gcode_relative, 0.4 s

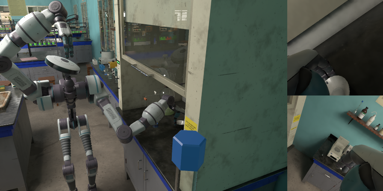R 509 10 705, 0 0 -100, 100 0 0, 119, tips 21 -14 152, 30 130 154, 6 130 155. L 426 840 33, 1 0 -100, -2 -100 0, 69, tips 21 -13 153, 30 -104 155, 6 -101 154. Camera 1796 -61 918, -86 35 -37, 38 92 0

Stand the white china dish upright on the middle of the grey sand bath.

T2 G91 G1 X-0.1 Y0.0 Z41.5 A0.0 B0.0 C0.0 S54.2
